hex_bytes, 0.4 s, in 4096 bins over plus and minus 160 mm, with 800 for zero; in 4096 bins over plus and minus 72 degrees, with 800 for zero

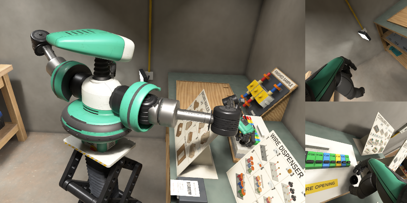R 480 725 896, 0 100 0, 69 0 -73, 40, tips 15 20 124, 24 74 126, 6 74 125, -10 40 66, -22 39 59. L -236 576 1332, 1 100 0, 2 0 -100, 38, tips 15 -10 124, 16 -83 126, 7 -44 74, -10 -41 66, -21 -39 59. Base. Camera 826, 1 49 87, 100 -3 0

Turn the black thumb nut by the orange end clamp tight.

7F57E980F7FF7FD26C9528008008008008008008008008008008008008008008008008008008008008009AE800800800800800800800800800800800800800800800800800800
